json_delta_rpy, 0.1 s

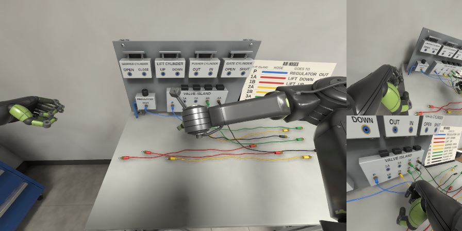R 483 -57 970, 36 38 -85, 66 -75 -5, 15, tips 17 26 107, 17 68 108, 6 44 74, -10 41 66, -22 39 59. L 408 351 1086, 14 -78 -61, -98 -17 -1, 15, tips 17 -25 106, 17 -68 108, 7 -43 74, -10 -40 66, -21 -39 60. Base. Camera 106 0 1341, 76 -1 -65, -2 -100 0

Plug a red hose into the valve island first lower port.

{"right": {"position": {"x": -10.7, "y": 24.4, "z": -6.9}, "rotation": {"roll": -0.4, "pitch": -0.2, "yaw": 4.2}}}
